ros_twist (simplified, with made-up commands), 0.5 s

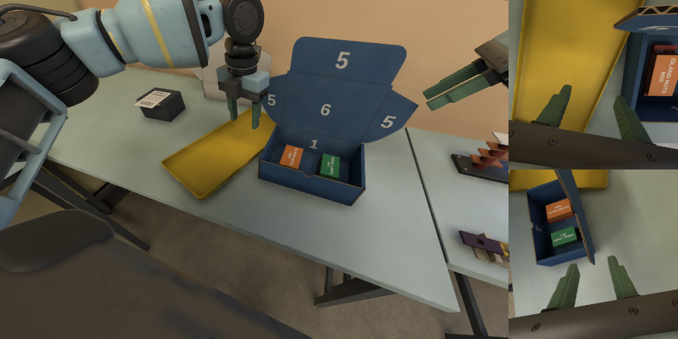R 676 -183 220, 3 57 -82, 100 -6 -1, 40. L 584 203 129, 0 0 -100, -20 -98 0, 60. Base. Head 22 49. Camera 220 29 394, 61 24 -76, 37 -93 0

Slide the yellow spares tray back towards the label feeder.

right_twist: {linear: {x: 0.000, y: 0.000, z: 0.000}, angular: {x: 0.00, y: 0.00, z: 0.00}}
right_gripper: {position: 0.040}
left_twist: {linear: {x: 0.058, y: 0.168, z: -0.083}, angular: {x: 0.00, y: 0.00, z: -0.22}}
left_gripper: {position: 0.060}
cmd_vel: {linear: {x: 0.000, y: 0.000}, angular: {z: 0.000}}
head: {pan: 0.00, tilt: 0.00}
